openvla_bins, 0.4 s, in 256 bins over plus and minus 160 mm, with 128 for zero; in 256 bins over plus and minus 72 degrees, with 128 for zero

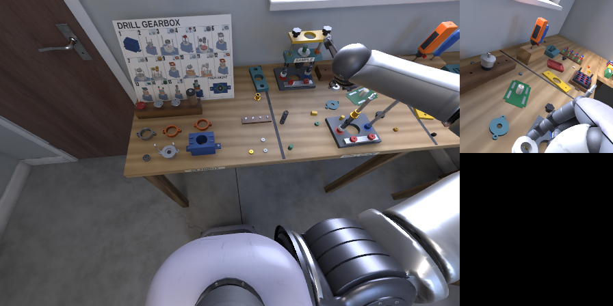R 340 -215 573, -7 5 100, 98 -16 8, 11, tips 13 23 105, 12 56 106, 6 37 56, -8 35 50. Base. Head -6 63. Camera 616, 0 -45 -89

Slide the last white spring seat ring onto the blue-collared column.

205 126 98 128 135 144 0 128 129 127 128 128 128 128 128 128 128 128 128 128 128 128 128 128
